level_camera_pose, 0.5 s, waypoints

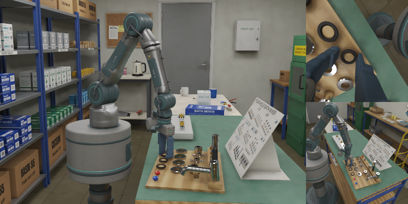R 46 503 1488, -4 100 6, -51 -7 86, 48. Base. Camera 528, 0 17 98, 100 0 0
R511626622496600506449493586048 B500500500

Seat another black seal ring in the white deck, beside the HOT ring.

R512626622496600507449492586048 B501500501
